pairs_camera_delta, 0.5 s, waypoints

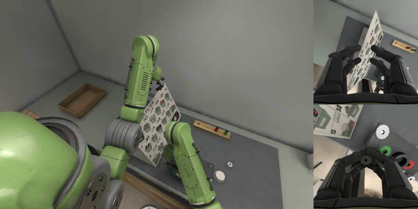R 74 270 664, 0 68 74, 100 -4 4, 0, tips 19 -7 146, 18 7 146, -18 8 145, -18 -4 146. L -15 -97 711, 10 39 91, 99 5 -13, 22, tips 19 19 147, 18 -19 146, -18 -19 147, -18 19 146. Base. Camera 1644, 0 -67 -74

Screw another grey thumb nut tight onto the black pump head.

R: position x=+1 y=+5 z=+7 rotation rx=+0.0 ry=+0.2 rz=+0.2 thumb thumb_x=+0 thumb_y=+2 thumb_z=-1 index index_x=+0 index_y=-4 index_z=-2 middle middle_x=+0 middle_y=-4 middle_z=-2 ring ring_x=+0 ring_y=+5 ring_z=-2 | L: position x=+0 y=+0 z=+1 grip=-1 thumb thumb_x=+0 thumb_y=+0 thumb_z=+0 index index_x=+0 index_y=+0 index_z=+0 middle middle_x=+0 middle_y=-1 middle_z=+0 ring ring_x=+0 ring_y=+0 ring_z=+0 | base forward=+0 left=+0 turn_left=+0.0
